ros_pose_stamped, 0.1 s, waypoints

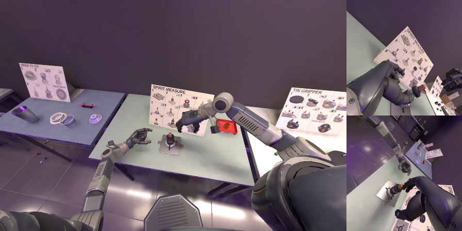R 424 -137 218, 5 -1 -100, 27 96 1, 60, tips 15 9 124, 24 84 125, 6 84 125, -10 40 65, -22 40 57. L 480 75 120, -13 -99 0, -99 13 0, 40, tips 15 -9 125, 15 -84 125, 6 -43 74, -10 -40 66, -21 -39 59. Base. Head -9 50. Camera 109 -13 730, 64 -10 -76, -15 -99 0
right_pose: {position: {x: 0.4241, y: -0.1366, z: 0.2184}, orientation: {x: 0.135, y: 0.991, z: 0.000, w: 0.023}}
right_gripper: {position: 0.0597}
right_thumb: {thumb_x: 0.0148, thumb_y: 0.0092, thumb_z: 0.1245}
right_index: {index_x: 0.0237, index_y: 0.0839, index_z: 0.1253}
right_middle: {middle_x: 0.0063, middle_y: 0.0837, middle_z: 0.1252}
right_ring: {ring_x: -0.0097, ring_y: 0.0405, ring_z: 0.0647}
right_little: {little_x: -0.0216, little_y: 0.0395, little_z: 0.0573}
left_pose: {position: {x: 0.4801, y: 0.0750, z: 0.1197}, orientation: {x: 0.466, y: -0.532, z: 0.467, w: 0.531}}
left_gripper: {position: 0.0399}
left_thumb: {thumb_x: 0.0153, thumb_y: -0.0091, thumb_z: 0.1246}
left_index: {index_x: 0.0153, index_y: -0.0844, index_z: 0.1255}
left_middle: {middle_x: 0.0061, middle_y: -0.0435, middle_z: 0.0744}
left_ring: {ring_x: -0.0098, ring_y: -0.0404, ring_z: 0.0656}
left_little: {little_x: -0.0210, little_y: -0.0394, little_z: 0.0594}
base: {forward: 0.0000, left: 0.0000, turn_left: 0.000}
head: {pan: -0.151, tilt: 0.868}

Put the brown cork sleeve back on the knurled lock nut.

right_pose: {position: {x: 0.4233, y: -0.1376, z: 0.2172}, orientation: {x: 0.133, y: 0.991, z: -0.001, w: 0.017}}
right_gripper: {position: 0.0595}
right_index: {index_x: 0.0236, index_y: 0.0834, index_z: 0.1258}
right_middle: {middle_x: 0.0063, middle_y: 0.0846, middle_z: 0.1252}
right_ring: {ring_x: -0.0097, ring_y: 0.0405, ring_z: 0.0658}
right_little: {little_x: -0.0215, little_y: 0.0394, little_z: 0.0597}
left_pose: {position: {x: 0.4810, y: 0.0763, z: 0.1190}, orientation: {x: 0.465, y: -0.533, z: 0.466, w: 0.532}}
left_gripper: {position: 0.0395}
left_thumb: {thumb_x: 0.0154, thumb_y: -0.0086, thumb_z: 0.1249}
left_index: {index_x: 0.0153, index_y: -0.0846, index_z: 0.1255}
left_middle: {middle_x: 0.0061, middle_y: -0.0435, middle_z: 0.0745}
left_ring: {ring_x: -0.0099, ring_y: -0.0406, ring_z: 0.0653}
left_little: {little_x: -0.0216, little_y: -0.0394, little_z: 0.0595}
base: {forward: 0.0002, left: -0.0005, turn_left: 0.000}
head: {pan: -0.153, tilt: 0.868}
